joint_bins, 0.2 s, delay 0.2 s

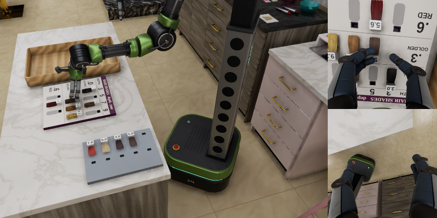R joints 2 40 50 36 -108 65, 661 -181 98, 2 1 -100, 47 -88 0, 126, tips 0 -75 146, 12 74 147, -12 74 147. L joints 46 15 79 41 -84 77, 507 555 46, 22 21 -95, 64 -77 -2, 32, tips 0 25 146, 12 -24 147, -12 -24 143. Torso joints 772. Base. Camera -257 1334 845, 29 -69 -67, -93 -38 0

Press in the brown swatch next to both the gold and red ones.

128 127 130 128 127 128 255 128 128 128 128 128 128 128 128 128 128 127 143 127 118 137 66 128 128 128 128 128 128 128 129 127 128 128 128 128
